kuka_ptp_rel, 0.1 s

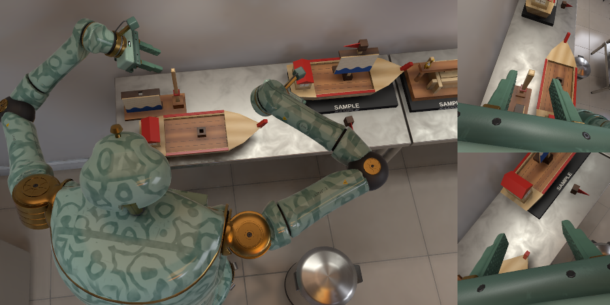R joints 106 59 -96 124 -156 112 53, 492 -304 1129, 51 -29 -81, -44 -90 4, 79. L joints 70 37 -50 97 -114 86 -47, 533 86 1145, 19 -71 -68, -95 -30 4, 48. Torso joints 383. Base. Camera -173 -206 2342, 36 3 -93, 16 -99 2

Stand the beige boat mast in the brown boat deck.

L: PTP_REL {A1 -0.47, A2 -0.78, A3 -0.69, A4 -0.84, A5 -0.45, A6 -0.94, A7 -0.99}
